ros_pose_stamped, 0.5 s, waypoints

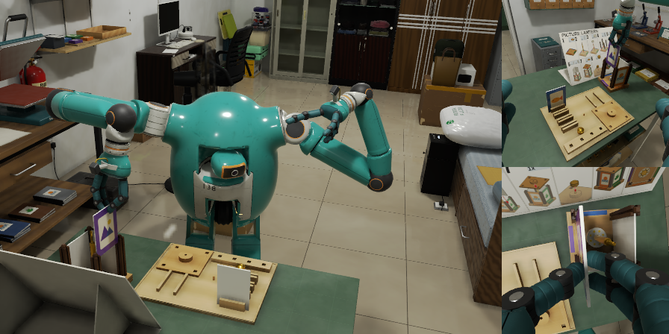R 505 -285 263, 13 -18 -97, -42 -90 11, 0, tips 0 -8 145, 12 7 147, -12 8 146. L 280 247 413, 59 -75 -29, -78 -62 2, 126, tips 0 75 145, 12 -74 147, -12 -74 147. Base. Camera 1618 30 873, -91 4 -40, 2 100 4
right_pose: {position: {x: 0.5048, y: -0.2854, z: 0.2632}, orientation: {x: 0.971, y: -0.210, z: 0.084, w: 0.075}}
right_gripper: {position: 0.0000}
right_thumb: {thumb_x: 0.0000, thumb_y: -0.0078, thumb_z: 0.1452}
right_index: {index_x: 0.0115, index_y: 0.0074, index_z: 0.1466}
right_middle: {middle_x: -0.0115, middle_y: 0.0079, middle_z: 0.1463}
left_pose: {position: {x: 0.2797, y: 0.2471, z: 0.4129}, orientation: {x: 0.726, y: -0.343, z: 0.532, w: 0.269}}
left_gripper: {position: 0.1261}
left_thumb: {thumb_x: 0.0000, thumb_y: 0.0751, thumb_z: 0.1454}
left_index: {index_x: 0.0115, index_y: -0.0741, index_z: 0.1465}
left_middle: {middle_x: -0.0115, middle_y: -0.0741, middle_z: 0.1465}
base: {forward: 0.0000, left: 0.0000, turn_left: 0.000}

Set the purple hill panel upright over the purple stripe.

right_pose: {position: {x: 0.5051, y: -0.2857, z: 0.2082}, orientation: {x: 0.971, y: -0.210, z: 0.084, w: 0.075}}
right_thumb: {thumb_x: 0.0000, thumb_y: 0.0010, thumb_z: 0.1409}
right_index: {index_x: 0.0115, index_y: -0.0014, index_z: 0.1427}
right_middle: {middle_x: -0.0115, middle_y: 0.0017, middle_z: 0.1441}
base: {forward: 0.0001, left: 0.0001, turn_left: 0.000}
